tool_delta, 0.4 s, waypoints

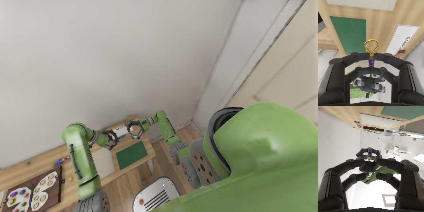R -203 648 314, -85 1 -53, 52 16 -84, 22, tips 18 -19 131, 18 19 131, -18 19 130, -18 -19 131. L -278 662 271, 37 90 23, -53 0 85, 6, tips 18 12 131, 18 -10 131, -18 -6 129, -18 6 129. Base. Camera 797, 0 76 65, 100 0 0

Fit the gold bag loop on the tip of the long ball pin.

R499499504500500500501t500500500i500500500m500499500r500501500 L500500500500500500494t500490493i500515492m500511492r500489492 B500500500
